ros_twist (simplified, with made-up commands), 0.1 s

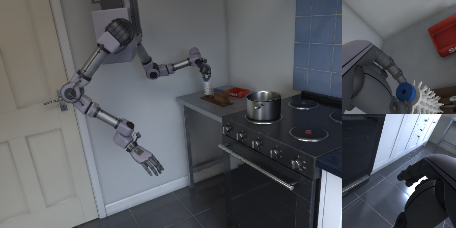R 116 -286 757, 31 9 -95, 66 -74 15, 96, tips 15 -12 123, 26 105 124, 5 106 125, -16 106 122, -40 102 103. L 517 508 1005, -1 1 -100, -67 -74 0, 14, tips 15 -26 124, 22 -64 125, 5 -45 63, -12 -43 56, -28 -40 51. Camera 246 -1554 1476, -1 94 -33, 99 -3 -10

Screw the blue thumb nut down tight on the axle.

right_twist: {linear: {x: 0.000, y: 0.000, z: 0.000}, angular: {x: 0.00, y: 0.00, z: 0.00}}
right_gripper: {position: 0.096}
right_thumb: {thumb_x: 0.000, thumb_y: 0.000, thumb_z: 0.000}
right_index: {index_x: 0.000, index_y: 0.000, index_z: 0.000}
right_middle: {middle_x: 0.000, middle_y: 0.000, middle_z: 0.000}
right_ring: {ring_x: 0.000, ring_y: 0.000, ring_z: 0.000}
right_little: {little_x: 0.000, little_y: 0.000, little_z: 0.000}
left_twist: {linear: {x: 0.007, y: -0.001, z: 0.000}, angular: {x: 0.02, y: 0.02, z: -2.05}}
left_gripper: {position: 0.000}
left_thumb: {thumb_x: 0.000, thumb_y: 0.000, thumb_z: 0.000}
left_index: {index_x: 0.000, index_y: 0.000, index_z: 0.000}
left_middle: {middle_x: 0.000, middle_y: 0.000, middle_z: 0.000}
left_ring: {ring_x: 0.000, ring_y: 0.000, ring_z: 0.000}
left_little: {little_x: 0.000, little_y: 0.000, little_z: 0.000}
